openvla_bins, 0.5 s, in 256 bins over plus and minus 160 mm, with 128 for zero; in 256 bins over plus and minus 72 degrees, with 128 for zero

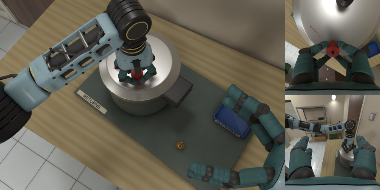R 109 56 375, -86 -42 30, 51 -78 36, 112, tips 19 -66 131, 19 66 131, -19 66 131, -19 -66 131. L -15 -55 673, 5 40 92, 98 -20 4, 20, tips 19 18 131, 19 -18 131, -19 -10 130, -19 10 130. Base. Camera 807, -5 -40 -92

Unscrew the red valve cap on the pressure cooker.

128 128 128 128 128 128 255 128 128 128 128 128 128 128 128 128 128 128 128 128 128 128 128 128 128 38 128 126 128 128 130 128 128 133 129 128 123 129 128 128 128
